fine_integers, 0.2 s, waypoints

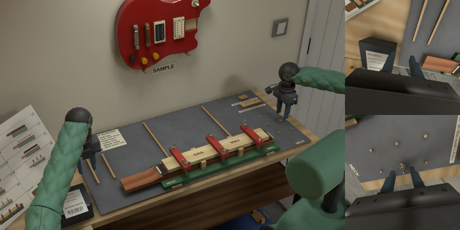R 724 -401 58, 0 0 -100, 100 0 0, 40. L 677 507 134, 0 0 -100, -1 -100 0, 38. Base. Camera -478 721 1150, 74 -35 -57, -44 -90 -1
72403,-40148,5769,-22172,-22214,20,4017,67699,50716,13381,31385,-149,-1,3778,0,0,0

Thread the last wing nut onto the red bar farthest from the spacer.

72426,-40080,2830,-22173,-22212,17,2617,67707,50748,13336,31381,-7,22,3778,2,8,8
